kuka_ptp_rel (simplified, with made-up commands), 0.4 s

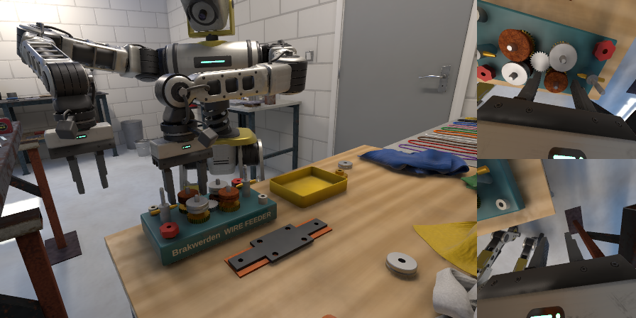R joints 106 45 -119 91 -78 73 11, 487 -250 111, 0 0 -100, 51 -86 0, 33. L joints 82 -3 -88 58 81 -88 -88, 498 -55 83, 0 1 -100, 51 -86 -1, 58. Torso joints 395. Base. Camera 1008 39 327, -95 3 -32, 5 100 -5

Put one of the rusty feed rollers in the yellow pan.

L: PTP_REL {A1 -0.05, A2 -0.10, A3 -0.03, A4 -0.23, A5 -0.04, A6 0.06, A7 -0.12}
